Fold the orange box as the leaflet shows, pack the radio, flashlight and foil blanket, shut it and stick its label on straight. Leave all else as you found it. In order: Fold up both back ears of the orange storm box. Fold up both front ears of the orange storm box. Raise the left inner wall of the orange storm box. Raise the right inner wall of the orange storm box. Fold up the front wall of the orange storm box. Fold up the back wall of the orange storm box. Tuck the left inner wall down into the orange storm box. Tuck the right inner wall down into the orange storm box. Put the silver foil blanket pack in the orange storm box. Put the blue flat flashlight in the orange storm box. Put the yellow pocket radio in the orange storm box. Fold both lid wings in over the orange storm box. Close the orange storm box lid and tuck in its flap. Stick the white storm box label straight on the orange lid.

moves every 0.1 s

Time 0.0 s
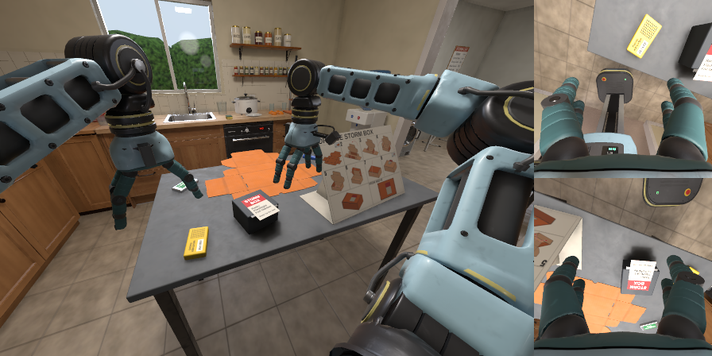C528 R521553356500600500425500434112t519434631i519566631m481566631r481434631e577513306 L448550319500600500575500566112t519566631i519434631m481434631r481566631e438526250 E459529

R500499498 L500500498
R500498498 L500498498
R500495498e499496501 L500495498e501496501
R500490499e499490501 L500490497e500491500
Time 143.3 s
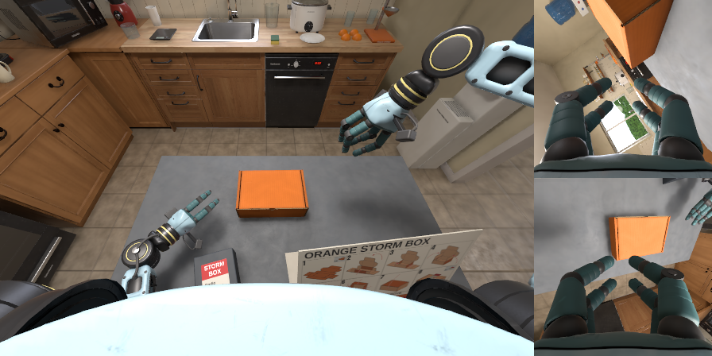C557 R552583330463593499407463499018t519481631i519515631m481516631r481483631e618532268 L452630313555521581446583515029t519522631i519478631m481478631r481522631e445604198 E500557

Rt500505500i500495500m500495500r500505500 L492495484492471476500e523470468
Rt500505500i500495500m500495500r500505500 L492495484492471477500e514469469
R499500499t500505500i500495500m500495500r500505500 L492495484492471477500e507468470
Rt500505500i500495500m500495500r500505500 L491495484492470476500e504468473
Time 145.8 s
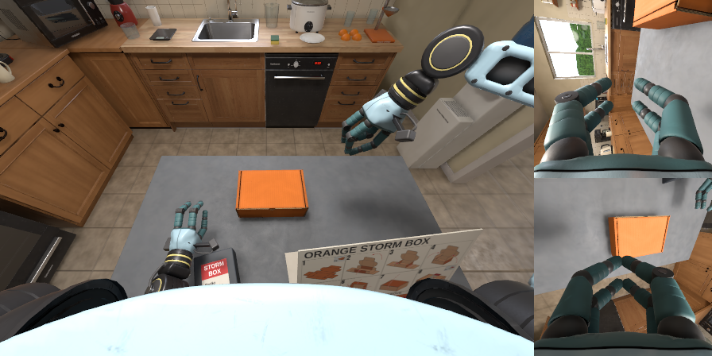C557 R551583330462593500407462499000t519492631i519505631m481506631r481493631e617532269 L445625303500523597505597477029t519522631i519477631m481478631r481522631e454583180 E500557

L499500499500500499500e491501499
Le494501499
hold
hold
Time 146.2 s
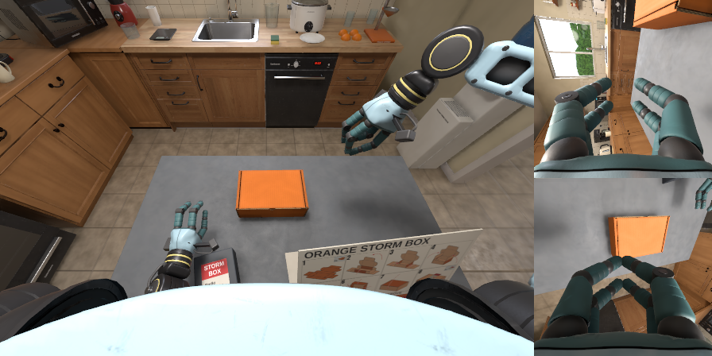C557 R551583330462593500407462499000t519492631i519505631m481506631r481493631e618532269 L445626303500523597506597477029t519522631i519477631m481478631r481522631e452583179 E500557

hold
hold
B495498500
B485495500
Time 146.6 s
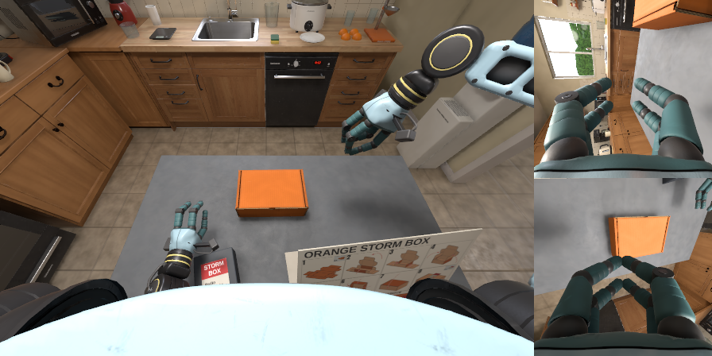C557 R551583329463593499407463500000t519492631i519505631m481506631r481493631e618532268 L445626302500524597506597476029t519522631i519477631m481478631r481522631e452583179 E500557

B474492500
Rt500502499r500503498 B463489500
Rm500497498 B454486500
B447484501
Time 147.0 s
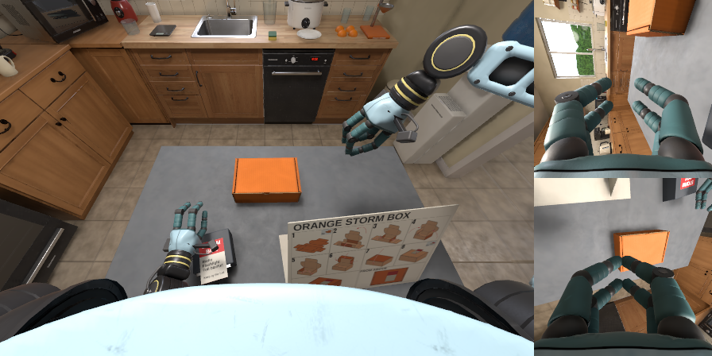C557 R551582329462593500407462499000t519492631i519505631m481506630r481493630e617532270 L445625302500523597506597477029t519522631i519477631m481478631r481522631e452582181 E500557

B442482501
B439481500
B439481500
R499500499t500501499 B441482501
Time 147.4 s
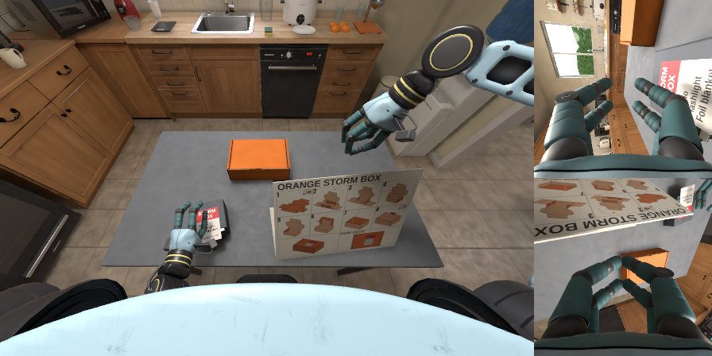C557 R551583330462593500407462499000t519492631i519505631m481506630r481493630e616532272 L445625303500523597506597477029t519522631i519477631m481478631r481522631e451583183 E500557

B444483501
Ri500497498 B450485500
Rt500502499i500497498 B458487500
B467489500
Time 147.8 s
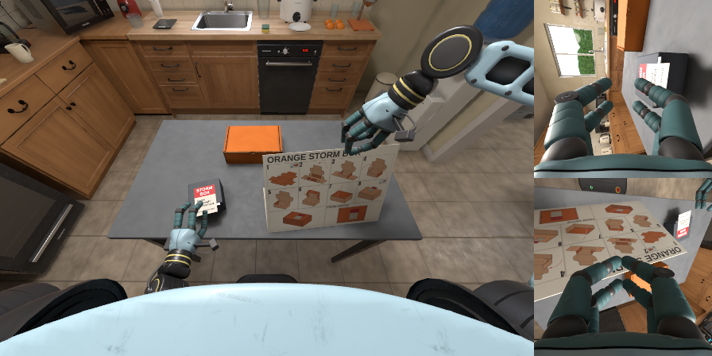C557 R551582330462593500407462499000t519492631i519505630m481506630r481493630e616532272 L445625303500523597506597477029t519522631i519477631m481478631r481522631e451583183 E500557

B477493500
B488497500
hold
hold
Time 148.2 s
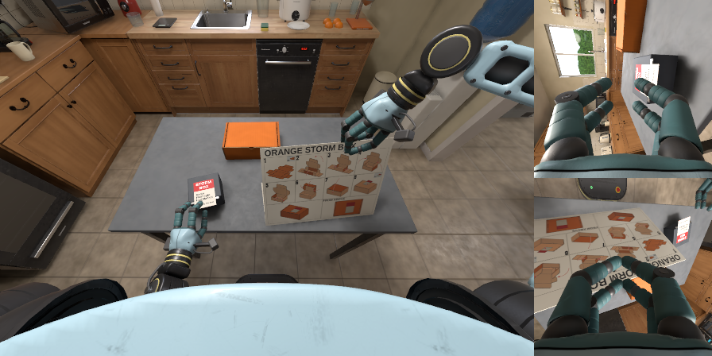C557 R551583330462593500407462499000t519492630i519505630m481506630r481493630e617532270 L445625303500523597506597477029t519522631i519477631m481478631r481522631e451583181 E500557

hold
hold
hold
hold
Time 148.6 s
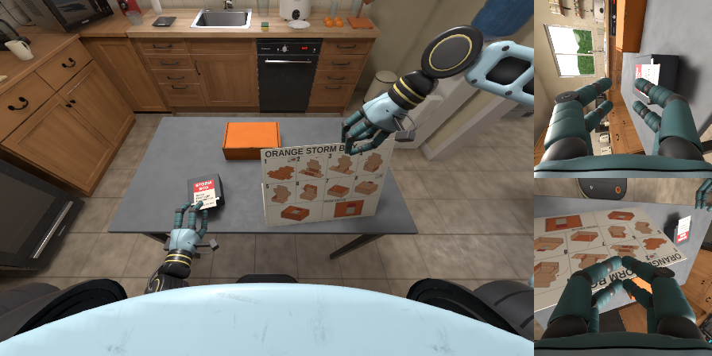C557 R551583330462593500407462499000t519492630i519505630m481506630r481493630e617532269 L445625303500523597506597477029t519522631i519477631m481478631r481522631e452583179 E500557

hold
hold
hold
hold
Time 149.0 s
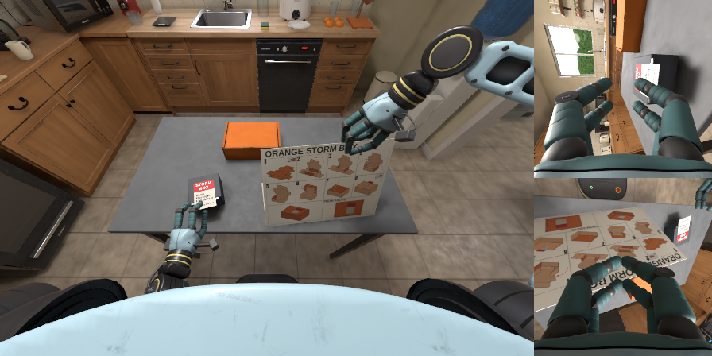C557 R551583330462593500407462500000t519492630i519505630m481506630r481493630e618532268 L445625303500523597506597477029t519522631i519477631m481478631r481522631e452583179 E500557

Le492501499
Le488501499
hold
Ri500496499 Le489501499
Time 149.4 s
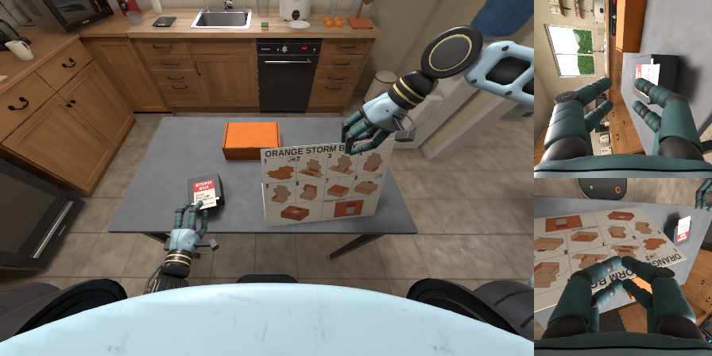C557 R551583330462593500407462499000t519492630i519505630m481506630r481493630e617532269 L445625303500523597506597477029t519522631i519477631m481478631r481522631e449583179 E500557

Rt500502499
L499509500e493505502
L498520501
L497530502
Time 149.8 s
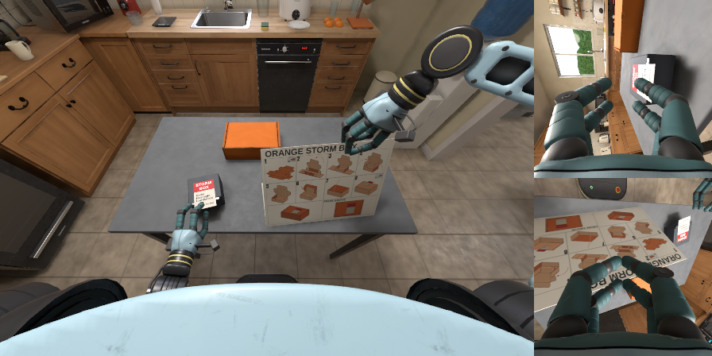C557 R551583330462593500407462499000t519492630i519505631m481506630r481493630e617532269 L445629303500523597506597477029t519522631i519477631m481478631r481522631e447585180 E500557

L497534502
L497536502
L498536502
L498528502
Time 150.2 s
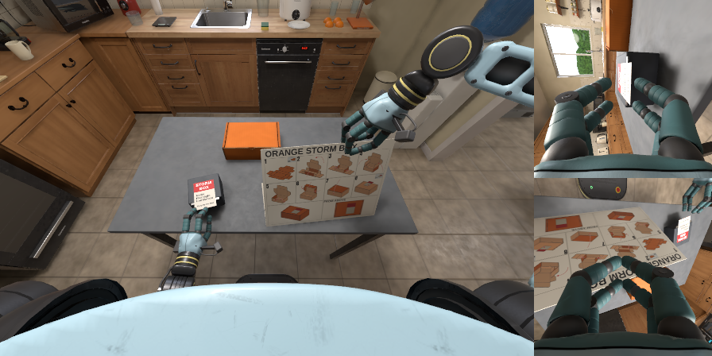C557 R551583330462593500407462499000t519492630i519505631m481506630r481493630e617532269 L444641304500523597506597477029t519522631i519477631m481478631r481522631e448590184 E500557

hold
hold
hold
hold
L499501509
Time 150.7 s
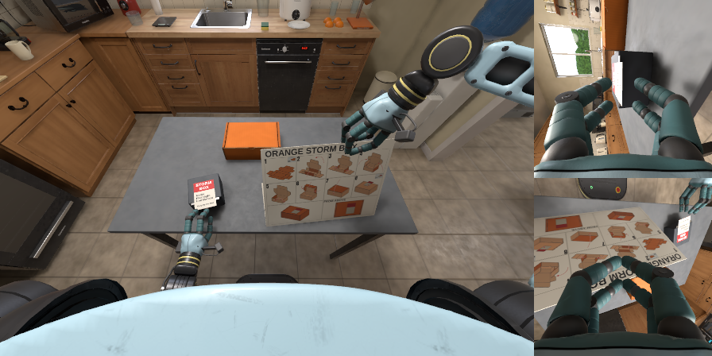C557 R551583330462593500407462499000t519492630i519505631m481506630r481493630e617532269 L444644305500523597506597477029t519522631i519477631m481478631r481522631e448592185 E500557

L499503518t500495500i500504500m500504500r500496500
L499504524
Ri500497498 L499504523t500495500i500504500r500496500
L499502517t500495500i500504500m500504500r500496500
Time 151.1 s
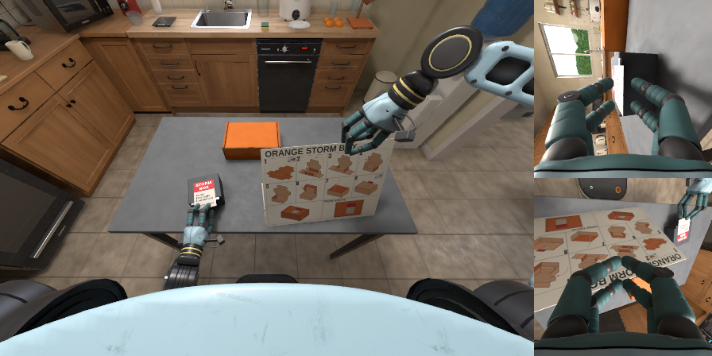C557 R551583330462593500407462499000t519492630i519505631m481506630r481493630e617532269 L444645311500523597506597477022t519518631i519480631m481481631r481519631e447597190 E500557

L500501509t500495500i500504500m500504500r500496500
Lt500495500i500504500r500496500
Lt500495500i500504500m500504500r500496500
Lt500495500i500504500m500504500r500496500
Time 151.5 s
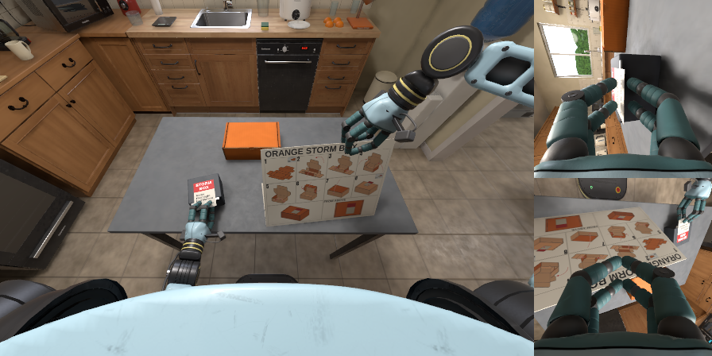C557 R551583329462593500407462499000t519492630i519505630m481506630r481493630e618532268 L444645314500523597506597477011t518512631i519485631m481485631r481514631e447599192 E500557

Lt500495500i500504500r500496500
Lt500495500i500504500m500504500r500496500
Lt500495500i500504501m500504501r500496501
Li500504501r500496501
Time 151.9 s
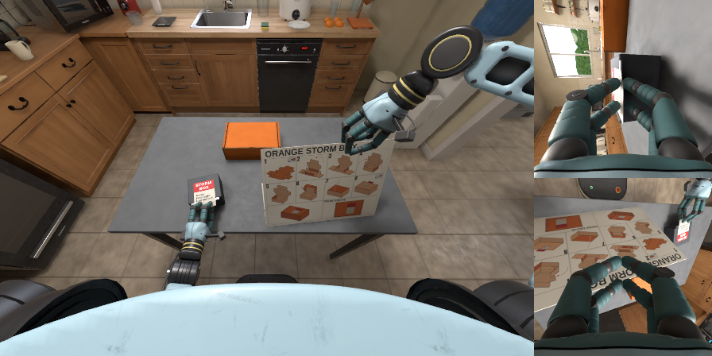C557 R551583330462593500407462500000t519492630i519505630m481506630r481493630e618532268 L444645314500523597506597477000t518506631i519489631m481489631r481510631e447599192 E500557

Li500505500m500504500r500496500
Lt500498499i500503499m500502499r500498499
L499500500t500494497i500507496m500507497r500495497
Lt500491495i500511494m500511494r500491495
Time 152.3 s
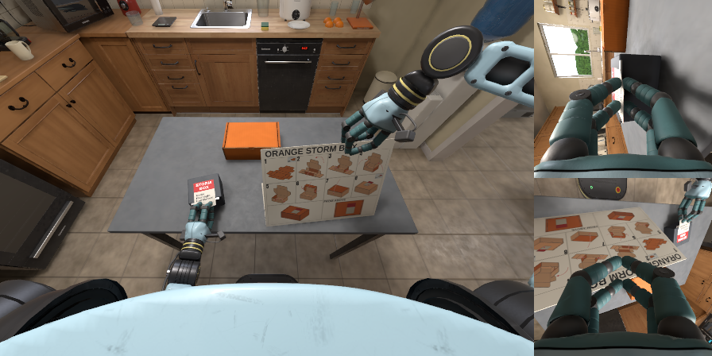C557 R551583330462593500407462499000t519492630i519505630m481506630r481493630e617532269 L444645314500523597506597477000t518506632i519491632m481490631r481506630e447599192 E500557

Lt500490495i500513494m500513494r500489495
hold
Lr500491496
L499497498r500492496
